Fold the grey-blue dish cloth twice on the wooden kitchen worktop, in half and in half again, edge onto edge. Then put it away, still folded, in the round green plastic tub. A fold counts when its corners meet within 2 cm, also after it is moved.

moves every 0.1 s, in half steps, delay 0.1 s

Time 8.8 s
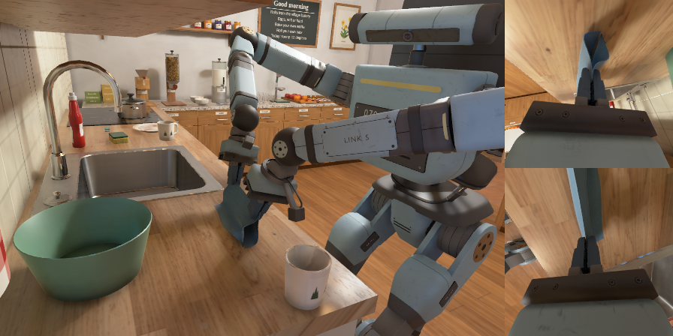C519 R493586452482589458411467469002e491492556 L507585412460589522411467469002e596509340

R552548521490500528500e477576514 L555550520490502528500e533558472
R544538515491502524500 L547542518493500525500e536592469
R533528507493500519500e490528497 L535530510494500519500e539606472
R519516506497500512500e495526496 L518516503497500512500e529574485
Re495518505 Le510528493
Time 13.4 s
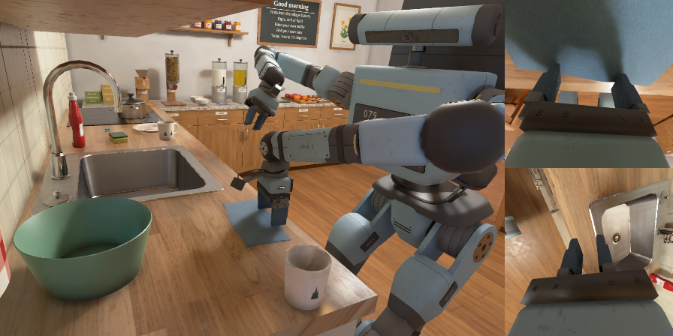C519 R501554505465580452419448472025e515501626 L516598436501600500468500595084e572524358

L500500500
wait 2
L500504500
L500510500
L500510500
L500510500
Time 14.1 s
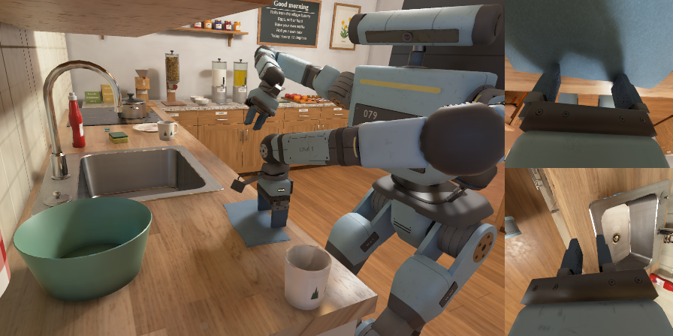C519 R502554505465580452419448472025e515501626 L516599436500600500468500595084e572524358

L500510500500500500500
hold
hold
L500510500501500498490
L500510500501500498490
L500508500501500498490
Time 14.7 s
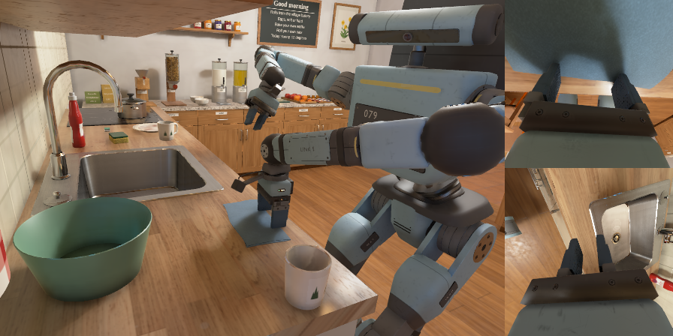C519 R502554505465580452419448472025e515501626 L516599436499600500468500595084e572524358

hold
L500508500501500498490
L501508498501500498490
L501508498501500498490
L500508500501500498494
hold
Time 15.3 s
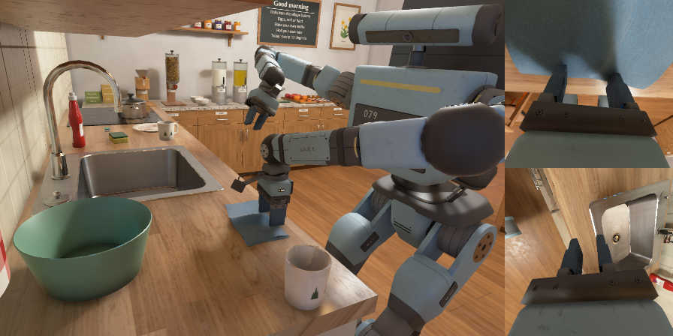C519 R502554505465580452419448472025e515501626 L516599436499600500468500595065e572524358

hold
L500508500501500498490
L500508500501500498490
L502508499501500498490
L502510499501500498490
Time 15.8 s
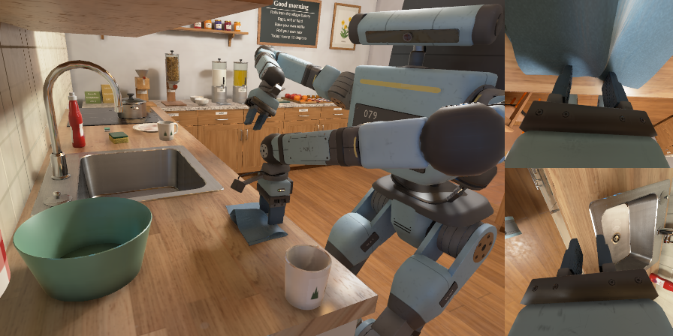C519 R502554505465580452419448472025e515501626 L516599436499600500468500595050e572524358

L500508500501500498490
L500508500501500498495
hold
hold
L501510498500500500490
